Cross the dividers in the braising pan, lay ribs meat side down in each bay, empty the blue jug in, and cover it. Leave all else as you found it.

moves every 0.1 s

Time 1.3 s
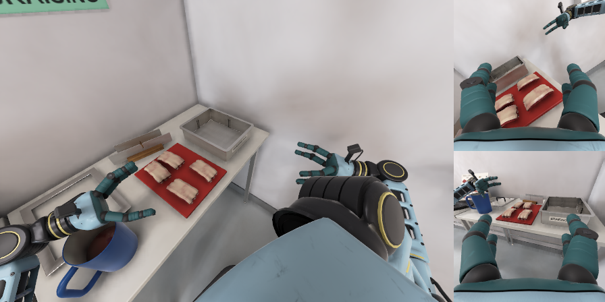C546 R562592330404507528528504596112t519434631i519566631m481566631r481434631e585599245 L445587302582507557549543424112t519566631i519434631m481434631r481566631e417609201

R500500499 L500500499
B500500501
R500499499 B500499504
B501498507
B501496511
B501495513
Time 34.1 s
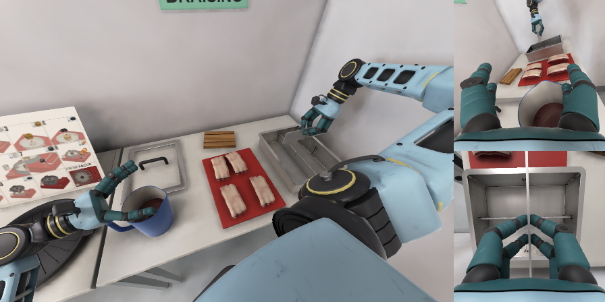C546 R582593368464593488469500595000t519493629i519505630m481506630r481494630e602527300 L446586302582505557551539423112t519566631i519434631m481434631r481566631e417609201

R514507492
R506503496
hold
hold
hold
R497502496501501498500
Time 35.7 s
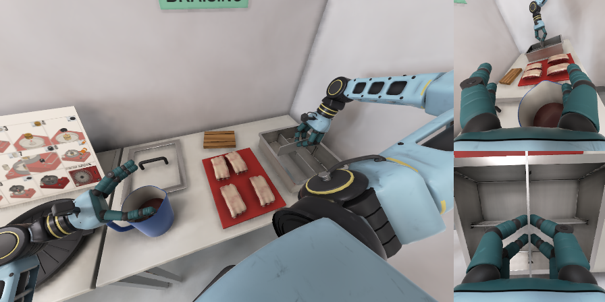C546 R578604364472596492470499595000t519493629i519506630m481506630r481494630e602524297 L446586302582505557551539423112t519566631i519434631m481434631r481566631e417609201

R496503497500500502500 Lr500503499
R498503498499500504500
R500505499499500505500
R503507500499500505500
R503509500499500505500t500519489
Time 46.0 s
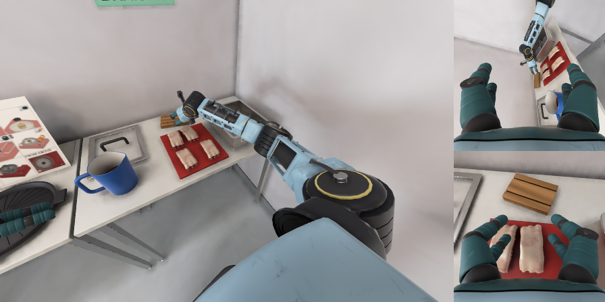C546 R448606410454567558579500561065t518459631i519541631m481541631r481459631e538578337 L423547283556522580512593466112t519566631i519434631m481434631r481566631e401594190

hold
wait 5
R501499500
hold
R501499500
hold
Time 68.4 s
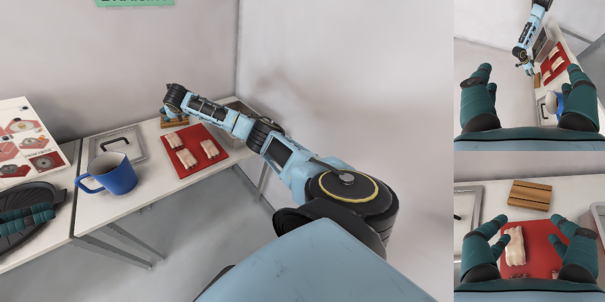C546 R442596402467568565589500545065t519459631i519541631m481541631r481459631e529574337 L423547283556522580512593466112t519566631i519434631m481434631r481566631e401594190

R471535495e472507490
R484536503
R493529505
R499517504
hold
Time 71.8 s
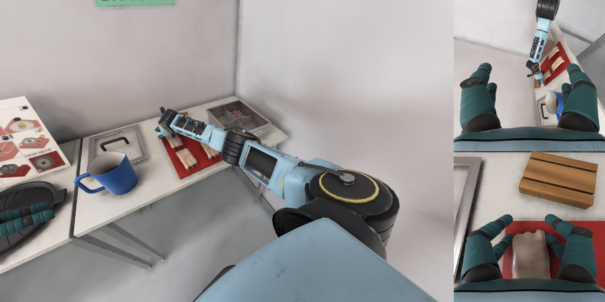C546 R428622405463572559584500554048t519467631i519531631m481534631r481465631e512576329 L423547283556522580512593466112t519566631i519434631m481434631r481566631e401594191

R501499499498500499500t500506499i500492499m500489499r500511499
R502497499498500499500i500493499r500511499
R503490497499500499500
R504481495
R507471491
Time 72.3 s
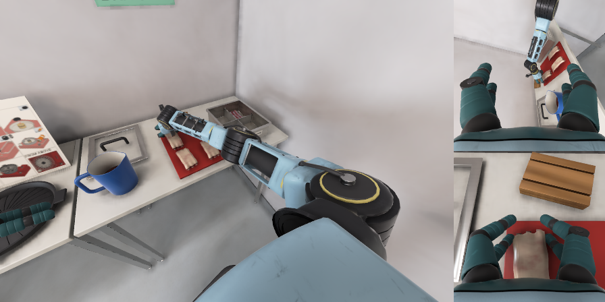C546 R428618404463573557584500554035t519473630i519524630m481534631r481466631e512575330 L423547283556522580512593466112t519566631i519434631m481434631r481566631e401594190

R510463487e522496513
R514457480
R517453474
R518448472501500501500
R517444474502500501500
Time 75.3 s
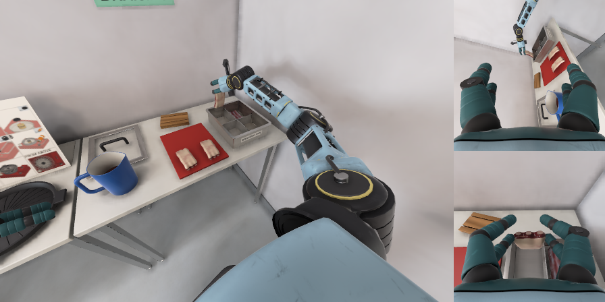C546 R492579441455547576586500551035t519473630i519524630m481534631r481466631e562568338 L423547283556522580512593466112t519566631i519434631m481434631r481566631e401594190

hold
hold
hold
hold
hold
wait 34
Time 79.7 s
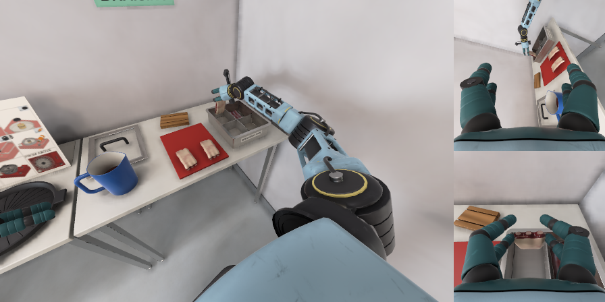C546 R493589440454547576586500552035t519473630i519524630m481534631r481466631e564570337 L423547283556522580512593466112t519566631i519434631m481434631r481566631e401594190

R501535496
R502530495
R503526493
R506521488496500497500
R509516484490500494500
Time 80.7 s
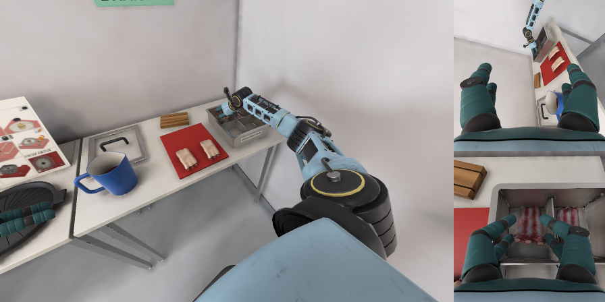C546 R498611432464571560586500552035t519473630i519524630m481533631r481466631e563573336 L423547283556522580512593466112t519566631i519434631m481434631r481566631e401594190

R502514494489500494500
R501508497494500496500
hold
hold
hold
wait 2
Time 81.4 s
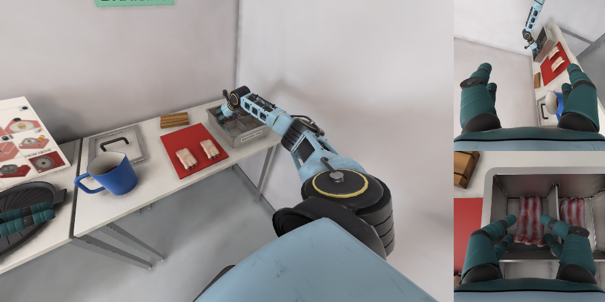C546 R499616431468579553586500552035t519473630i519524630m481533631r481466631e558573338 L423547283556522580512593466112t519566631i519434631m481434631r481566631e401594190

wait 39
Rt500498500i500503500m500493499r500507499
R500498499t500492501i500510501m500501500r500500499
R500496499t500488501i500516501m500506500r500494500
R500489499t500489501i500514501m500507500r500494500e500493502
R500479499m500507500r500494500
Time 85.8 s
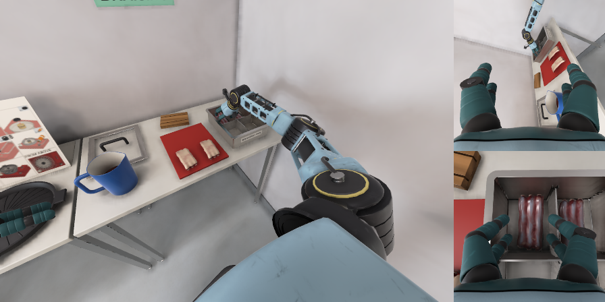C546 R498614431468579553586500552059t519462631i519537631m481538631r481462631e559572338 L423547283556522580512593466112t519566631i519434631m481434631r481566631e401594190

R501465499t500497500m500504500
R500453497i500502500m500501500r500498500
R496448488
R492451477
R486467461500501500500
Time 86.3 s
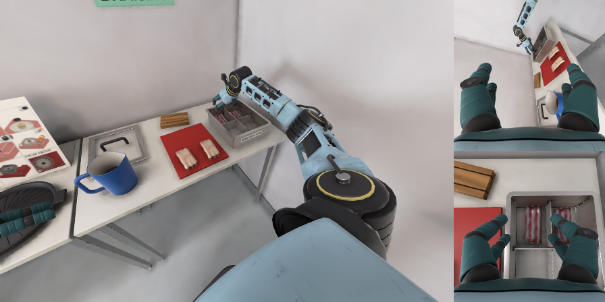C546 R497596428468579553586500552065t519459631i519541631m481541631r481458631e561567339 L423547283556522580512593466112t519566631i519434631m481434631r481566631e401594190

R481485449499502500500
R477497441499502500500
R476502439499502500500e515500495
R476503438499502500500
R476504438499502500500
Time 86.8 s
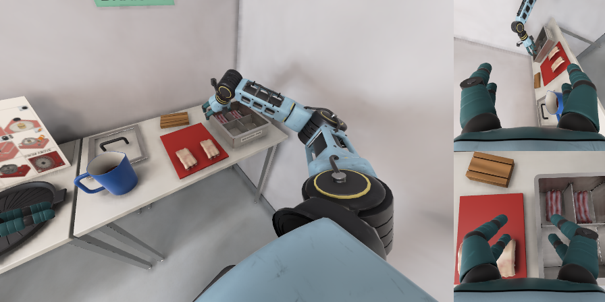C546 R487593402470579554588500548065t519459631i519541631m481541631r481458631e569566336 L423547283556522580512593466112t519566631i519434631m481434631r481566631e401594191

R475508439499502500500
R475514444
R478527461499501500500
R482538480
R489539495
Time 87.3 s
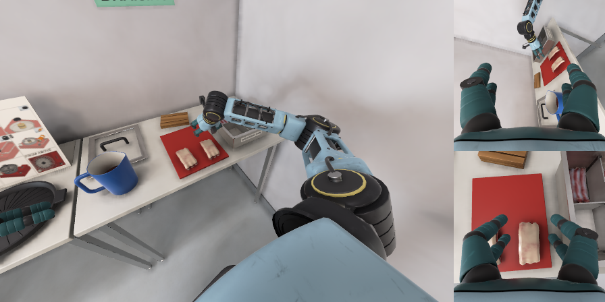C546 R479601385472579555589499547065t519459631i519541631m481541631r481458631e567570336 L423547283556522580512593466112t519566631i519434631m481434631r481566631e401594191

R494530502
R498518502
R499507500500500501500
hold
hold
hold
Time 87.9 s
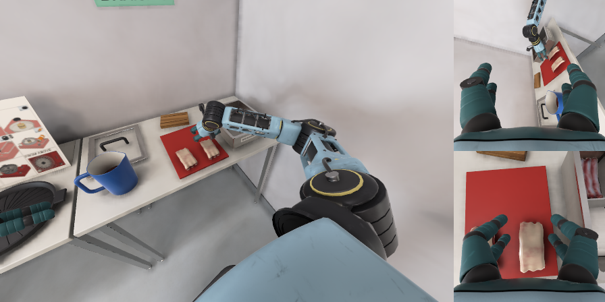C546 R477609386471579554589500546065t519459631i519541631m481541631r481458631e566573335 L423547283556522580512593466112t519566631i519434631m481434631r481566631e401594191

R499504504
R498510508500500499500e494500502
R496516511499500499500e491503502
R496520512
R496521509499500499500
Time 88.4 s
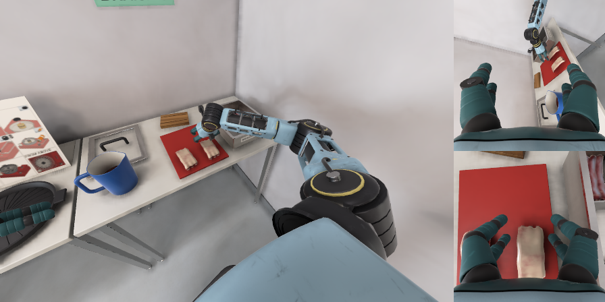C546 R475614389472580553589500546065t519459631i519541631m481541631r481458631e564574336 L423547283556522580512593466112t519566631i519434631m481434631r481566631e401594191

R498521506499500499500
R500519502
R501516500499500500500
hold
R500504499
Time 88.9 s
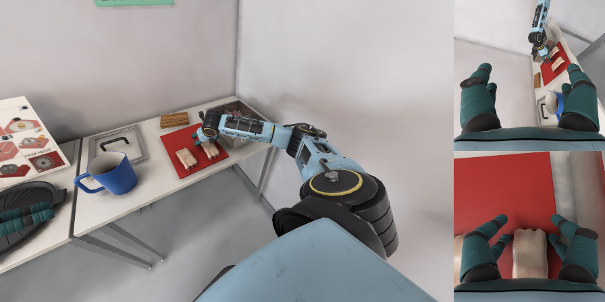C546 R475622391473581552589500546065t519459631i519541631m481541631r481458631e562577335 L423547283556522580512593466112t519566631i519434631m481434631r481566631e401594191

hold
hold
hold
R501499499500500499500t500505500i500494500m500495500r500506500
R501499500499500499500t500511500i500488500m500489500r500512500
R500499500498500499500t500511500i500488500m500489500r500512500
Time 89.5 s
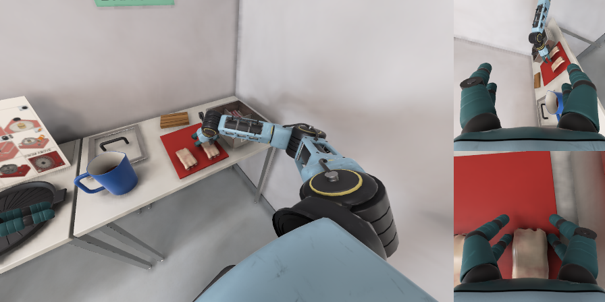C546 R475622391473581552589500546056t519464632i519536631m481537631r481463631e561577335 L423547283556522580512593466112t519566631i519434631m481434631r481566631e401594191

R500499500498500499500t500504500i500497500m500496500r500503500
R500499499498500499500t500501499i500497499m500495499r500505499
R500499499498500499500t500502499i500495499m500492499r500508499
R500499499498500499500t500506498i500491498m500489498r500512498
R500497499t500505499i500493499
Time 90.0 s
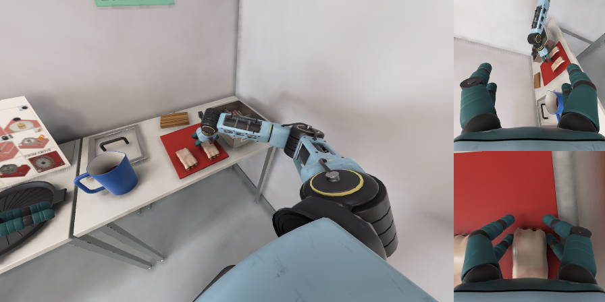C546 R475622391474583549589500546042t519470631i519528630m481534631r481466631e560577336 L423547283556522580512593466112t519566631i519434631m481434631r481566631e401594191

R502491498
R503482495
R505473491
R506466487
R509459481
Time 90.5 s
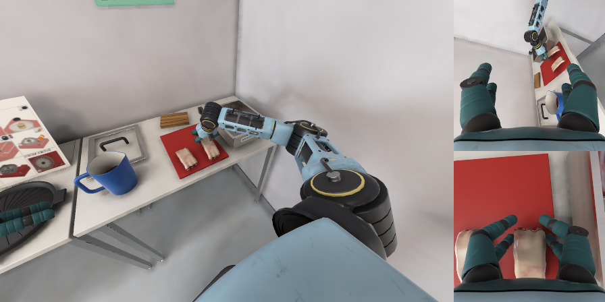C546 R476615389475584549589500546032t519474630i519523630m481534631r481467631e562575336 L423547283556522580512593466112t519566631i519434631m481434631r481566631e401594191

R513455475
R515451472500500500500e515479501
R514447473501500500500
R512442478503500501500
R512441485504500502500
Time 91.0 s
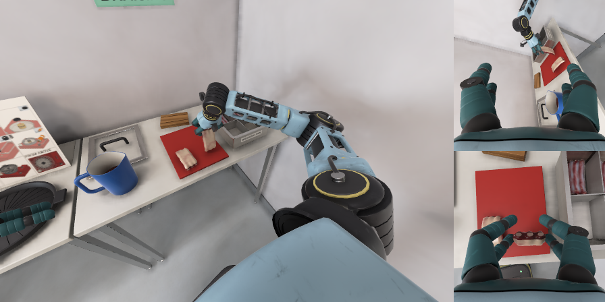C546 R481593378474582550589500546032t519474630i519522630m481534631r481467631e568567336 L423547283556522580512593466112t519566631i519434631m481434631r481566631e401594191

R520450501507500504500
R531463517509499505500
R540479532510499506500
R546490540510499506500
R547497543510499506500
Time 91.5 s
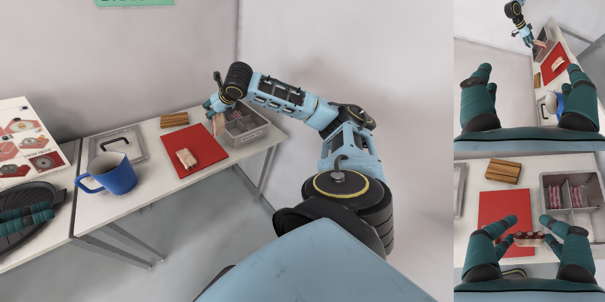C546 R492579385468575559588500547032t519474630i519522630m481534631r481467631e582558331 L423547283556522580512593466112t519566631i519434631m481434631r481566631e401594191

R547499544511498505500
R547499544511498505500
R548499544511498505500
R548500544511499506500
R548500544511499506500
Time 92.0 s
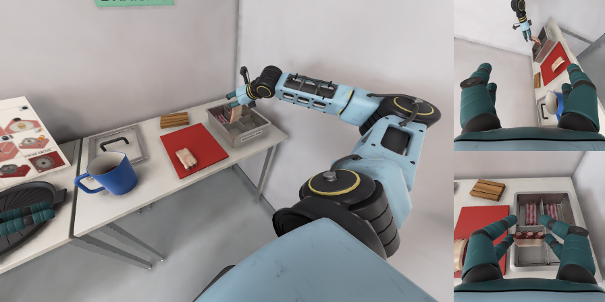C546 R514579407460561569587500550032t519474630i519522630m481534631r481467631e595546320 L423547283556522580512593466112t519566631i519434631m481434631r481566631e400594191

R546500542511499506500
R543500539510499505500
R534500531508499504500
R525500523506500503500
R514499512
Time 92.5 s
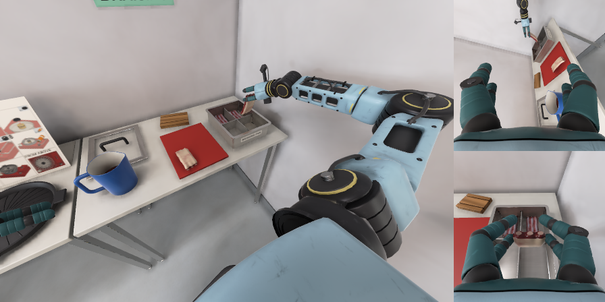C546 R529579422455549575586500552032t519474630i519522630m481534631r481467631e596544317 L423547283556522580512593466112t519566631i519434631m481434631r481566631e400594190

hold
hold
hold
R500499499
hold
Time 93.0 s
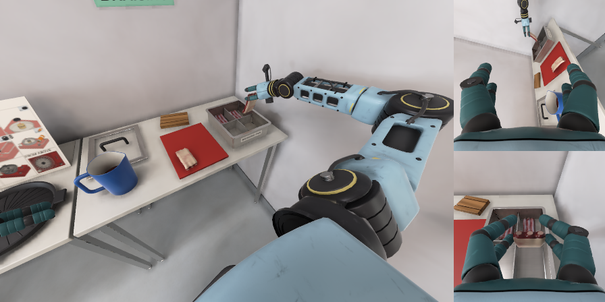C546 R532579424455547576586500551032t519474630i519522630m481534631r481467631e596544317 L423547283556522580512593466112t519566631i519434631m481434631r481566631e400594191

hold
hold
R502506495
R503515492
R504528490
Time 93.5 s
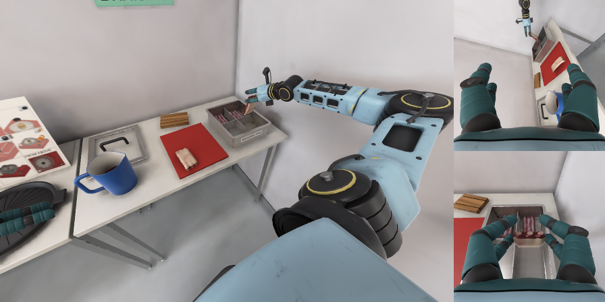C546 R532581424455547576586500551032t519474630i519522630m481534631r481467631e597544317 L423547283556522580512593466112t519566631i519434631m481434631r481566631e400594191

R503536491
R502538493
R501536495500499500500
R500531497
R501528497500500499500
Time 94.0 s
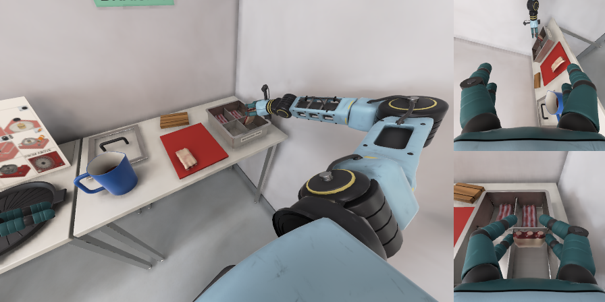C546 R533598422454547576586500552032t519474630i519522630m481534631r481467631e596546318 L423547283556522580512593466112t519566631i519434631m481434631r481566631e400594191

R502520495497501497500
R503514493493501495500
R505509492488500492500
R504510492484500491500
R502510493481499490500r500509499
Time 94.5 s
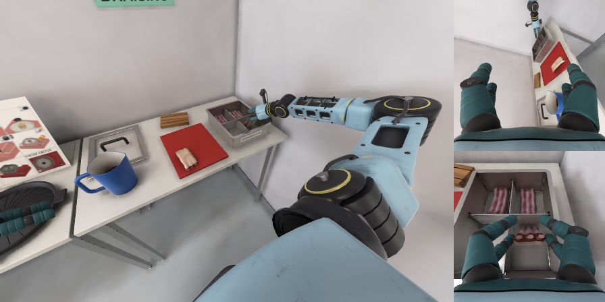C546 R535605419460561568586499551032t519474630i519522630m481534631r481468631e595547320 L422547283556522580512593466112t519566631i519434631m481434631r481566631e400594191

R502510493480499489500
R502510493481499489500
R502511493481500489500
R502512494481500488500
R502513495481500488500
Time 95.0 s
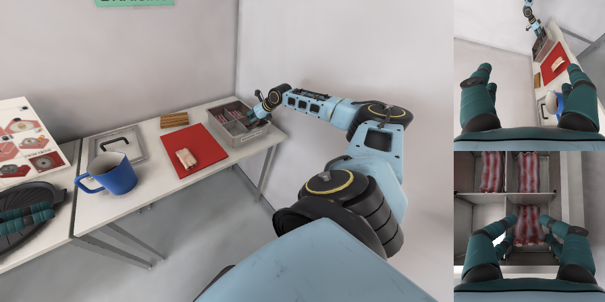C546 R536610417471582549586500552032t519474630i519522630m481534631r481467631e591554324 L423547283556522580512593466112t519566631i519434631m481434631r481566631e400594191

R502515496482501489500
R501514497484501490500
R500511498487501492500
R500508498491500494500
R500504498495500496500
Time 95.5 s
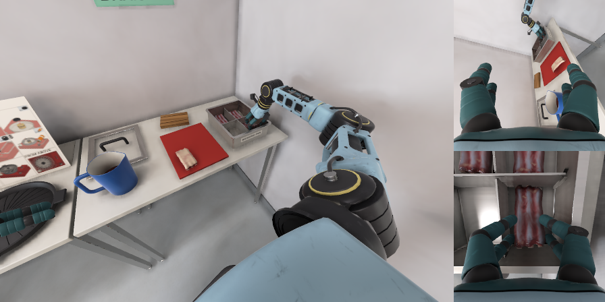C546 R537616415482594528586501552032t519474630i519522630m481534631r481467631e581563331 L423547283556522580512593466112t519566631i519434631m481434631r481566631e400594190

hold
hold
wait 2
R500498499t500496501i500504501m500494499r500505499
R500497499t500490501i500512501m500501500r500498500
R500495499t500486501i500517501m500507500r500492500
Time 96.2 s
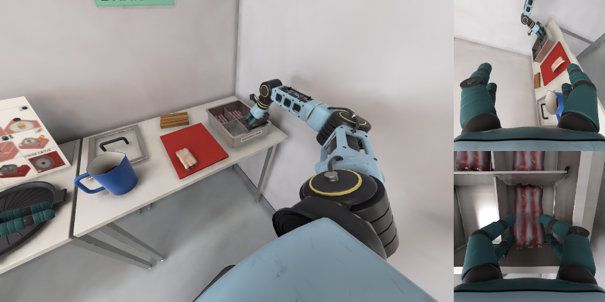C546 R537617415484595527586500552036t519472630i519524630m481534631r481467631e580563331 L423547283556522580512593466112t519566631i519434631m481434631r481566631e400594190

R500489499i500515501m500507500r500492500
R500480498t500494500m500506500
R500465498m500503500r500497500
R499453498m500501500r500499500
R491448493501500501500
